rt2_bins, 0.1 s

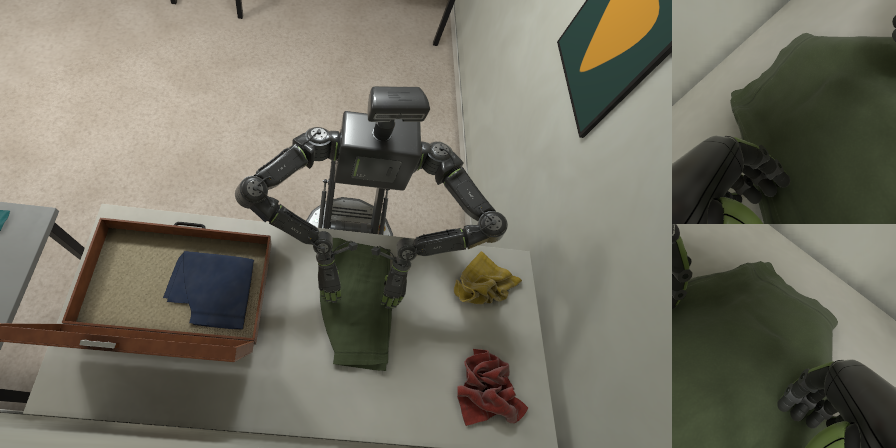R 482 -97 37, -3 15 -99, 97 22 0, 62, tips 15 8 124, 21 85 125, 4 85 125, -13 86 122, -27 88 109. L 484 93 36, -1 -3 -100, -99 11 0, 62, tips 15 -8 124, 21 -86 125, 4 -85 125, -13 -86 121, -27 -88 110. Base. Camera 949 -209 1516, -44 6 -90, -7 99 10

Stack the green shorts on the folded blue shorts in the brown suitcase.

0 128 128 127 128 128 128 91 128 128 128 128 128 128 128 128 128 128 128 128 128 128 128 128 128 127 128 128 128 89 128 128 128 128 128 128 128 128 128 128 128 128 128 128 128 128 128 128
